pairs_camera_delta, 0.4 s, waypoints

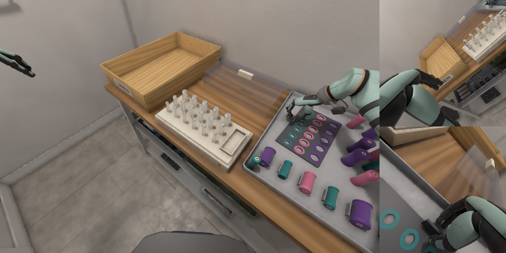R 428 -37 599, 13 70 70, -68 -45 58, 22, tips 13 22 105, 18 56 105, 4 57 105. L -411 -95 329, 1 61 79, -54 67 -51, 81, tips 13 10 103, 18 -89 104, 3 -90 105. Base. Head 3 40. Camera 1291, -1 -61 -79

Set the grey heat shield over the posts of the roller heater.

R: position x=+0 y=+9 z=+11 rotation rx=+0.1 ry=+0.0 rz=+0.0 grip=-1 thumb thumb_x=+0 thumb_y=+0 thumb_z=+0 index index_x=+0 index_y=+0 index_z=+0 middle middle_x=+0 middle_y=+0 middle_z=+0 | L: position x=+0 y=+0 z=+0 | base forward=+0 left=+0 turn_left=+0.0
